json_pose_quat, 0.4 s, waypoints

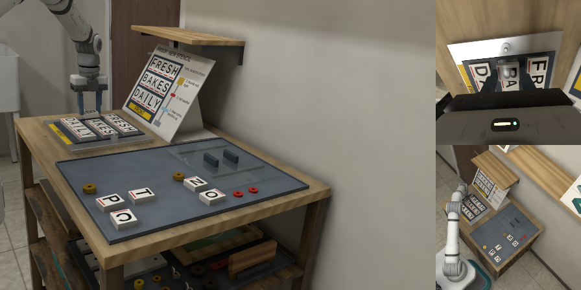R 542 490 56, 0 1 -100, 100 -5 0, 47. Base. Camera 72 -747 434, 61 71 -35, 78 -62 9
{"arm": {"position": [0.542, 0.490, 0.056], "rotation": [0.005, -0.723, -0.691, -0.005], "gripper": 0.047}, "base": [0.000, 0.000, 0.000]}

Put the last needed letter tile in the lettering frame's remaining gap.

{"arm": {"position": [0.542, 0.490, 0.047], "rotation": [0.008, -0.723, -0.690, -0.008], "gripper": 0.039}}
